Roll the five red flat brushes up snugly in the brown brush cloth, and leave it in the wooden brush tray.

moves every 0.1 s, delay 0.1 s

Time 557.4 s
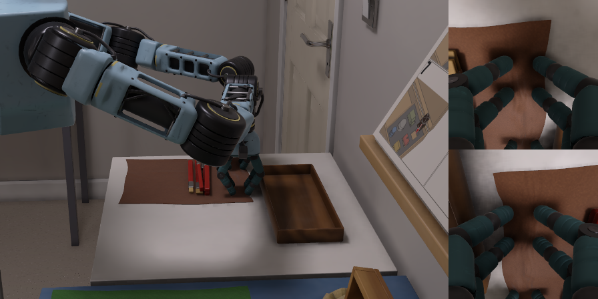C522 R510664614500600501400500495017t519484631i519517631m481517631r481483631e495605539 L507664649500600500600500505017t519516631i519483631m481483631r481516631e438603682

R496502500t500504500i500496500m500495500r500505500 L495502500t500495500i500504500m500505500r500495500
R496502500t500504500i500496500m500495500r500505500 L495502500t500495500i500504500m500505500r500495500
R495502499t500504500i500496500m500495500r500505500 L495502500t500495500i500504500m500505500r500495500
R495502499t500504500i500496500m500495500r500505500 L495502501t500495500i500504500m500505500r500495500
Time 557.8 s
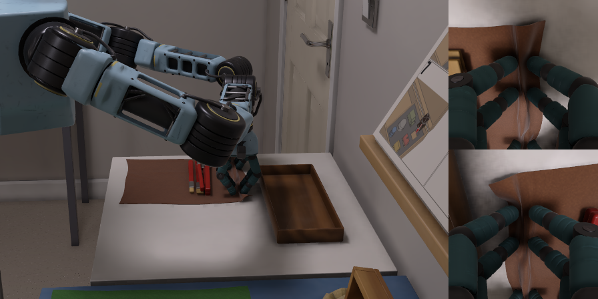C522 R509664615500600501400500495008t519489631i519513631m481512631r481488631e495605539 L506664649501600500600499505007t519510631i519487631m481488631r481511631e437604682

R495502499t500504500i500496500m500495500r500505500 L495502501t500496500i500504500m500505500r500495500
R495500499t500504500i500496500m500495500r500504500 L495501500t500496500i500504500m500505500r500495500
R491494499t500504500i500496500m500495500r500504500 L491495500t500496500i500504500m500505500r500495500
R486486499t500504500i500496500m500495500r500505500e503494498 L486488500t500495500i500505500m500506500r500494500
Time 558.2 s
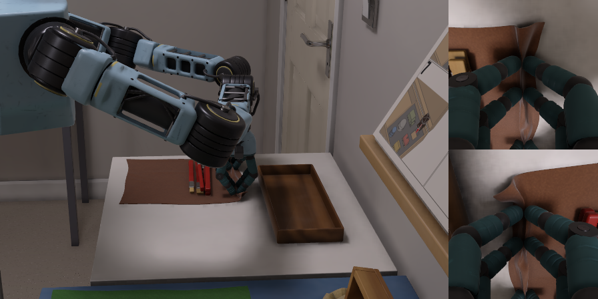C522 R507664614500600501400500495000t519493631i519509631m481508631r481492631e495605539 L505664649501600500600499505000t519506631i519490631m481492632r481508632e436604683

R478478499t500505500i500495500m500494500r500506500 L479480500t500494500i500503500m500507499r500499499
R472472499t500506500i500494500m500492499r500507499 L474474499t500496499i500501499m500508498
R467473498t500507499i500493499r500508498 L469474499t500491496i500512495m500513494r500486494
R464477498t500506497i500492497m500491496r500509496 L466478499t500486492i500522489m500521488r500476488
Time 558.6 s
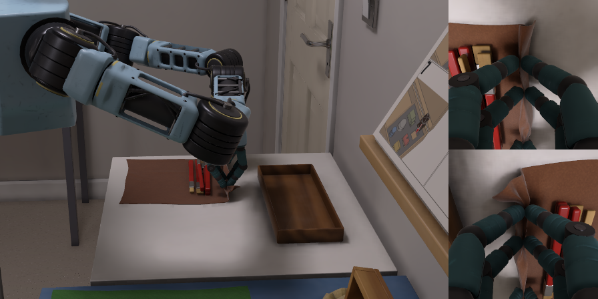C522 R501658614500600501400501495000t519494633i519509633m481507634r481492633e496603538 L499659649501600500600499505000t519505632i519489632m481494633r481510632e433604688

R461484498t500512494i500481491m500481490r500520491 L463484499t500482489i500529484m500527483r500469483
R459491498t500518490i500473485m500472484r500528484 L461491498
R458501498t500520489i500470482m500469481r500531482 L460500498
R460510498 L462508498r500471483
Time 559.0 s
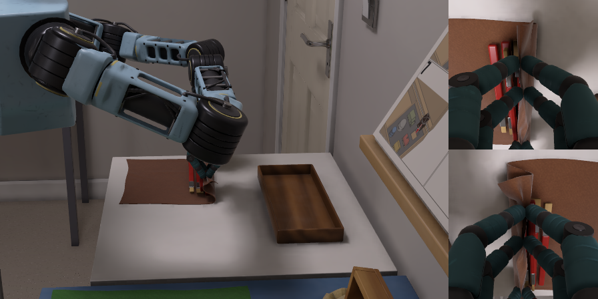C522 R490653614501600501400501495000t519495632i519509633m481507633r481492633e496603537 L488654648501600500600499505000t519505632i519490632m481493633r481508632e428604694

R465517498 L466514499i500528485
R471519499 L472517499
R480515499 L481513499
hold
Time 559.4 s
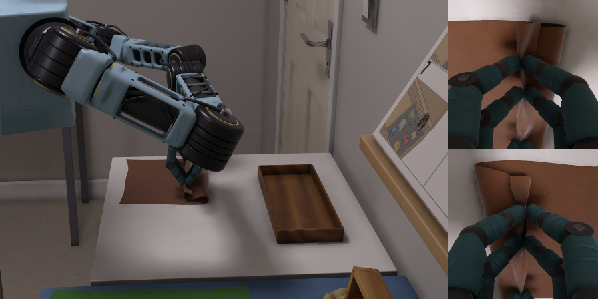C522 R479658613500600500400500495000t519496632i519509633m481507633r481492633e494607538 L478658648501600500600499505000t519505632i519490632m481493633r481508633e421606699

hold
hold
hold
hold
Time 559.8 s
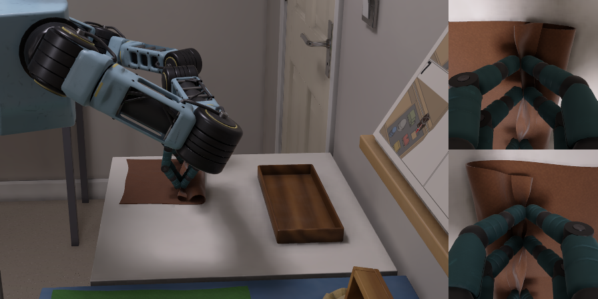C522 R477659613500600500400500495000t519496632i519509633m481507633r481492633e494608538 L477660648500600500600500505000t519505632i519490632m481493633r481508633e420607699

hold
hold
R500500499
hold
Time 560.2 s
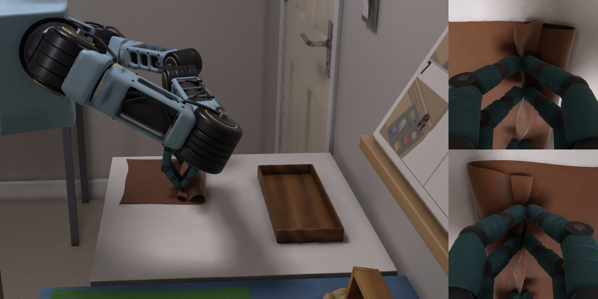C522 R477659613500600500400500495000t519496632i519509633m481507633r481492633e494608538 L477660648500600500600500505000t519505632i519490632m481493633r481508633e420607699

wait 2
Rt500515491i500475485m500474484r500526484 L498499500t500485491i500524487m500523486r500475486
R498499499t500502496i500490493m500490493r500510493 L498498500t500498496i500510494m500508493r500491493
R497498499t500489499i500506497m500508497r500493497 L497498500t500511499i500495499m500492498r500507498
R496497499t500485499i500511498m500513498r500488498 L497497500t500514500i500490500m500487499r500513499
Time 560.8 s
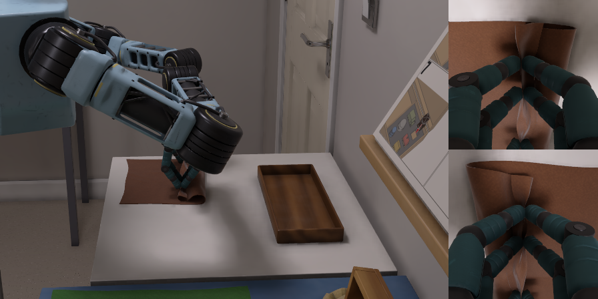C522 R477659613500600500400500495000t519494631i519509632m481507633r481492632e494608538 L477659648500600500600500505000t519507631i519491631m481493632r481508632e420607699

R496497500t500484501i500514500m500515499r500486499 L496497500t500515501i500487501m500485500r500515500
R495495500t500492500i500509501m500510500r500490500 L495495499t500508500i500491500m500490500r500510500
R491490500m500504500r500496500 L490490499i500496500m500496500r500504500
R484484499 L483484499t500499500
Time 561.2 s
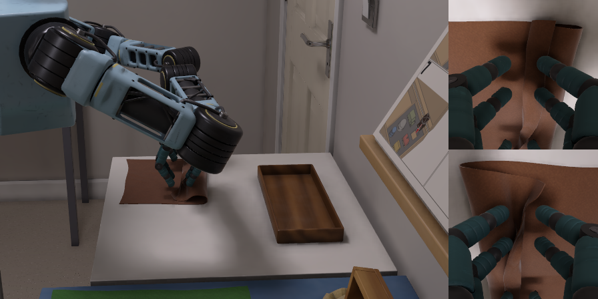C522 R476658613500600500400500495024t519479631i519520631m481520631r481480631e494608538 L476658648500600500600500505025t519521631i519480631m481479631r481521631e419607700

R469484498 L468484499t500499500r500499500
R454488497 L452488498
R443495497 L441495497
R440501498e495508524 L436501497
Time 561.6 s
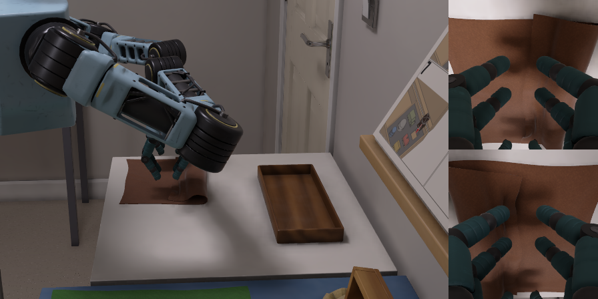C522 R467654612500600501400500495024t519480631i519520631m481520631r481480631e494608540 L466654647501600500600499505024t519520631i519480631m481479631r481520631e415606703

R446505498e497504524 L443506497
R457508498e497502520 L454509498
R472507498e498502513 L470508498
hold
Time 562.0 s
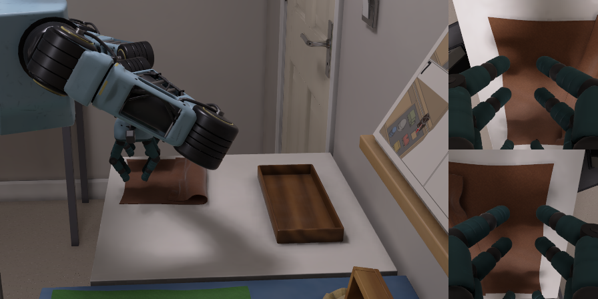C522 R451656612501600500400501495024t519480631i519520631m481520631r481480631e492610547 L449656647501600500600499505024t519520631i519480631m481479631r481520631e405606708

hold
hold
hold
hold
hold
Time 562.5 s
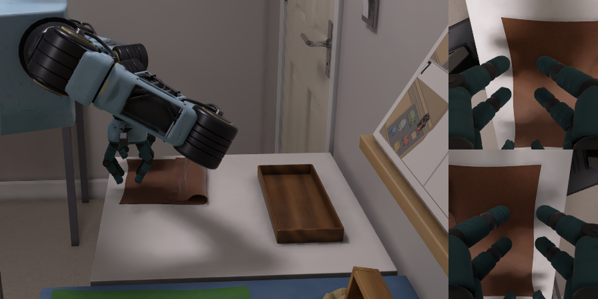C522 R449656612500600500400500495024t519480631i519520631m481520631r481480631e492611549 L447657647500600500600500505024t519520631i519480631m481479631r481520631e402606709

hold
L500500499
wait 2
R503506499 L502507499501500500500
R507513499 L505513499
R508519499 L506518499
R507520499500501500500 L505519499
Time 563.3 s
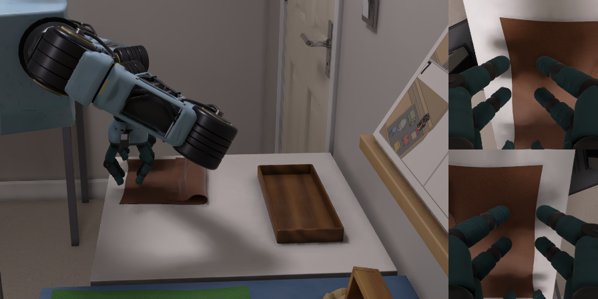C522 R450658612500600500400500495024t519480631i519520631m481520631r481480631e492611548 L448658646500600500600500505024t519520631i519480631m481479631r481520631e403607708

R504518499 L503517499
R502514499 L501514499
hold
hold
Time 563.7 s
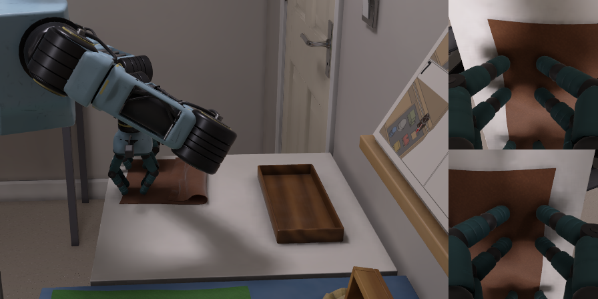C522 R452664612500600500400500496024t519480631i519520631m481520631r481480631e491612546 L449664646500600500600500505024t519520631i519480631m481479631r481520631e403609707

R499502499
hold
hold
R501502499t500504500i500496500m500496500r500504500 L501502499t500495500i500505500m500504500r500496500
R502502499 L502502499
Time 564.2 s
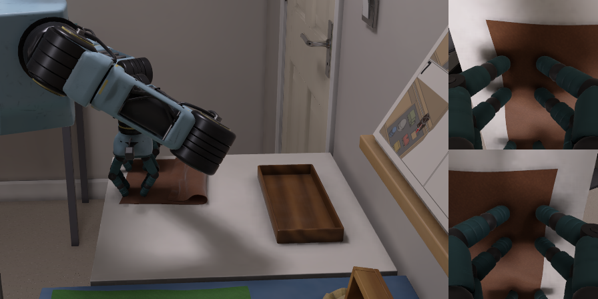C522 R452664612500600500400500496024t519480631i519520631m481520631r481480631e491612546 L449664646500600500600500505024t519520631i519480631m481480631r481520631e403609707

R503502500i500496500m500496500r500504500 L503502500r500496500
R504502500t500504500i500496500m500496500r500504500 L503502500t500495500i500504500m500504500r500496500
Rt500504500i500496500m500496500r500504500 L503502500t500495500i500504500m500504500r500496500
R504502499t500504500r500504500 L503502500i500504500r500496500
